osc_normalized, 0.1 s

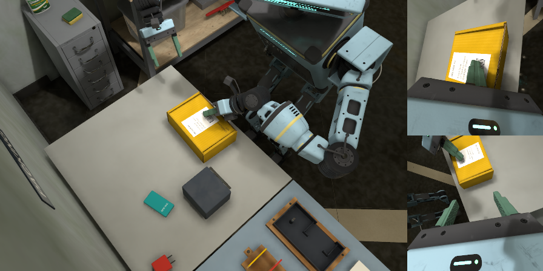R 491 -223 193, 13 61 -78, 98 -21 0, 80. L 496 -7 88, 47 -60 -65, -79 5 -62, 0. Base. Camera 931 468 1116, -31 -36 -88, -75 66 0

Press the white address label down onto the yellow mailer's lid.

[0.000, 0.000, 0.000, 0.000, 0.000, 0.000, -0.46, 0.000, 0.000, 0.000, 0.000, 0.000, 0.000, 1.00, 0.000, 0.000, 0.000]
